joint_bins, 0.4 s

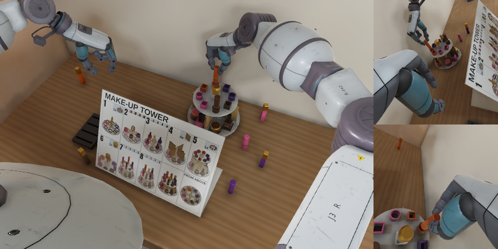R joints 118 20 -102 67 113 -46 -25, 889 62 215, 0 3 -100, 45 89 3, 5, tips 22 39 153, 24 73 155, 9 56 79. L joints 128 76 -102 105 112 -58 -31, 661 382 287, 0 0 -100, -58 81 0, 17, tips 22 -32 153, 23 -84 155, 9 -54 92. Torso joints 469. Base. Camera 134 -163 923, 54 25 -80, 40 -91 -1

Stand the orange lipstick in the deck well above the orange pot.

125 128 128 128 126 130 127 0 128 128 128 128 128 128 128 128 128 128 128 128 128 128 128 128 36 128 128 128 128 128 128 128 128 128 128 128 128 128
